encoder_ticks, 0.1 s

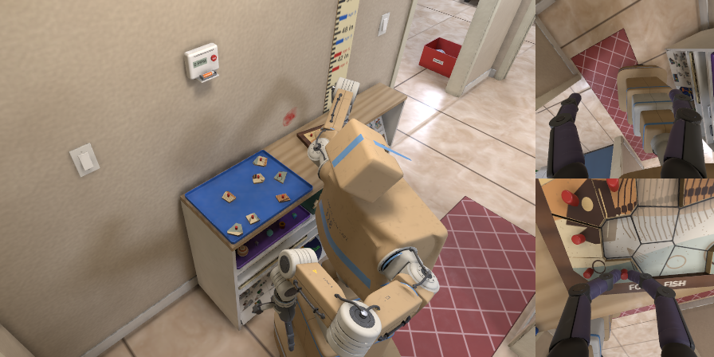R joints 56 138 -145 79 -9 37 -134, -239 -664 39, 0 0 -100, -100 -2 0, 7, tips 0 -13 145, 0 10 146. L joints 118 25 -98 112 -83 22 -93, 367 161 182, 1 0 -100, 0 -100 0, 126, tips 0 75 146, 0 -74 147. Torso joints 417. Base. Camera 587 629 1286, -24 -67 -70, -95 33 1
2687,3618,402,2943,1949,2471,519,7,0,-13,145,0,10,146,3395,2331,937,3321,1102,2297,989,126,0,75,146,0,-74,147,417,0,0,2048

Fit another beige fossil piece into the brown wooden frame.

2689,3616,402,2944,1949,2469,520,0,0,-5,142,0,0,142,3395,2331,937,3321,1103,2297,989,126,0,75,146,0,-74,147,417,0,0,2048
